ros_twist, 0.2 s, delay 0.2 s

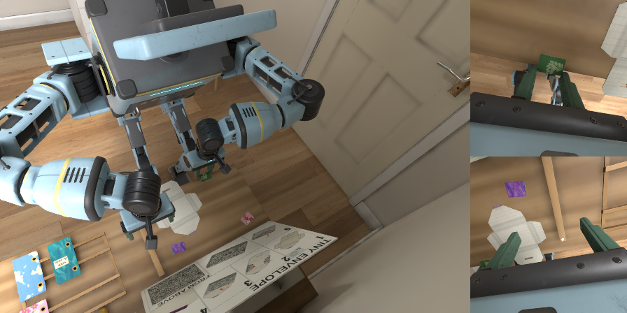R 506 -217 85, 0 0 -100, -1 -100 0, 98. L 379 11 9, -1 0 -100, -1 -100 0, 38. Base. Camera 773 -260 839, -40 40 -83, 50 85 17

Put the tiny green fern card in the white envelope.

right_twist: {linear: {x: 0.005, y: 0.015, z: -0.005}, angular: {x: 0.00, y: 0.00, z: 0.00}}
right_gripper: {position: 0.098}
left_twist: {linear: {x: 0.014, y: 0.005, z: 0.130}, angular: {x: 0.00, y: 0.00, z: 0.00}}
left_gripper: {position: 0.036}
cmd_vel: {linear: {x: 0.000, y: 0.000}, angular: {z: 0.00}}
